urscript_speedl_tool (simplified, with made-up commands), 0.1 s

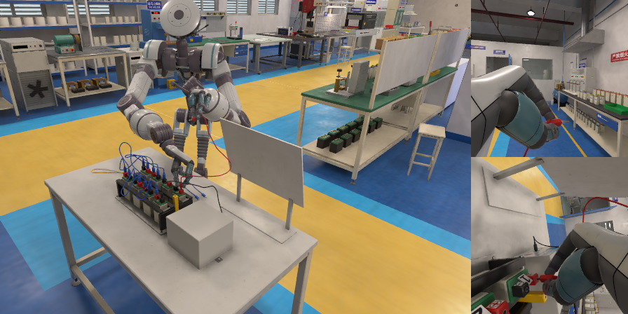R -217 743 1238, -7 75 -66, 98 -8 -19, 0, tips 19 48 152, 24 73 154, 9 56 80. L -142 435 1240, -8 60 -80, -66 57 49, 0, tips 23 -44 153, 24 -71 155, 9 -56 79. Base. Camera 920, 1 44 90, 100 -3 0

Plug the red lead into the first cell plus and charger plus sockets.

right: speedl(in_tool([0.018, -0.014, 0.021, 0.00, 0.00, 0.00]), a=5)
right: rq_move(255)
right: set_thumb([0.000, 0.000, 0.000])
right: set_index([0.001, 0.011, 0.007])
right: set_middle([0.000, 0.000, 0.000])
left: speedl(in_tool([0.000, 0.000, 0.000, 0.00, 0.00, 0.00]), a=5)
left: rq_move(255)
left: set_thumb([0.000, 0.000, 0.000])
left: set_index([0.000, 0.000, 0.000])
left: set_middle([0.000, 0.000, 0.000])
set_base([0.000, 0.000, 0.00])
